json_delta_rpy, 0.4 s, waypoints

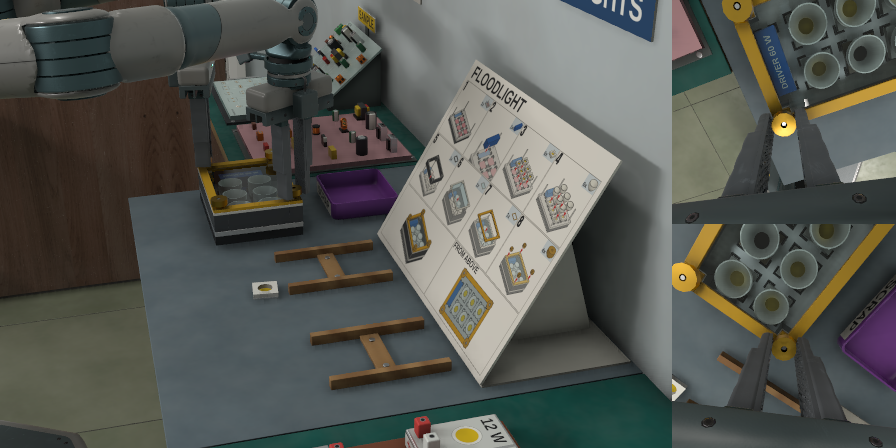R 663 113 78, 0 0 -100, 52 85 0, 24. L 477 204 79, 0 0 -100, 32 -95 0, 24. Base. Camera 1112 -1188 657, -26 87 -42, 96 27 -2

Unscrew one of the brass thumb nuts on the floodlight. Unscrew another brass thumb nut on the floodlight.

{"right": {"position": {"x": -0.7, "y": 1.2, "z": 0.4}, "rotation": {"roll": 0.0, "pitch": 0.1, "yaw": 55.5}, "grip": 0.00}, "left": {"position": {"x": 0.1, "y": 0.1, "z": -0.1}, "rotation": {"roll": 0.0, "pitch": 0.0, "yaw": 55.0}, "grip": 0.00}}
